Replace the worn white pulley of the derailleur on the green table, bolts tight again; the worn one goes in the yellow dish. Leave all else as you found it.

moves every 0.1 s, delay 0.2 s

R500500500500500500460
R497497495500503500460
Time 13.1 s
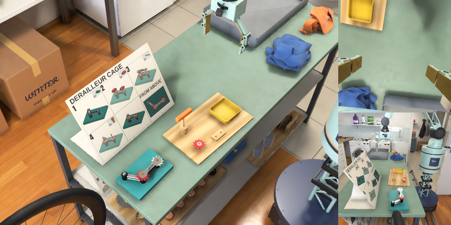C550 R569803599500600500427500568176e618617566

R493492487500507500460
R487490476500513500460
R481492465500520500460
R476496457500524500461
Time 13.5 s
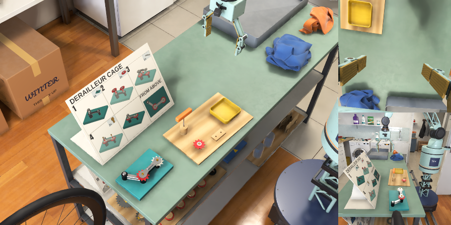C550 R566800594500600500435500576143e618615561

R475497454500525500500
R475499455499525500500
R475500455498525501500
R475500455498525501500
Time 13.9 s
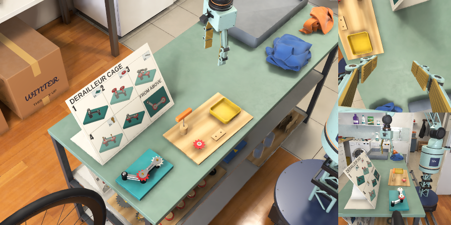C550 R556799577500600502464499593104e613614551

R475500454499525501500
R474500454499525501500
R474501455498525501500
R475500455498525501500
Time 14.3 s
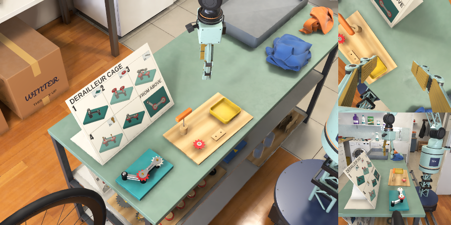C550 R545799557501600502502498600104e607615539

R475501455498525501500
R475500454498525501500
R474500455498525501500
R477501458498523501500
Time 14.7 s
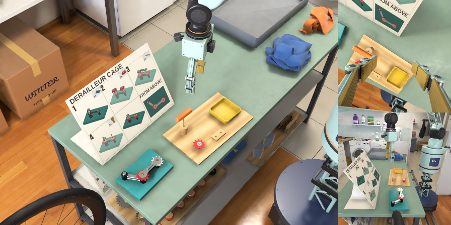C550 R534799538501600502540498592104e601618527

R479502463498520501500
R485502473498515501500
R491503484499509501500
R496503493499504502500
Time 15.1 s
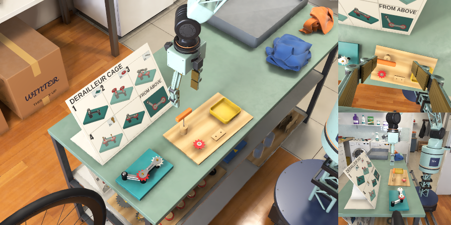C550 R524799520501600501569498572104e595622514

R498503498
R500502501
hold
R500501500499500500500
